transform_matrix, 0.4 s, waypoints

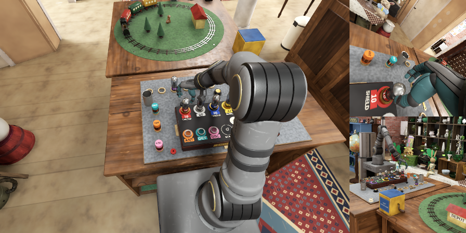R 475 30 158, -1 3 -100, 71 70 1, 46, tips 12 10 104, 18 68 105, 3 68 105. Base. Head -9 56. Camera 10 148 725, 55 -8 -83, -15 -99 0
matrix: -0.704 0.710 -0.010 0.475 0.710 0.704 0.030 0.030 0.029 0.014 -0.999 0.158; gripper: 0.046; thumb: 0.012 0.010 0.104; index: 0.018 0.068 0.105; middle: 0.003 0.068 0.105
base: 0.000 0.000 0.000
head: -0.150 0.980

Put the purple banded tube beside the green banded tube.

matrix: -0.704 0.710 -0.011 0.546 0.710 0.704 0.021 0.038 0.023 0.007 -1.000 0.194; thumb: 0.012 0.009 0.104; middle: 0.004 0.068 0.105
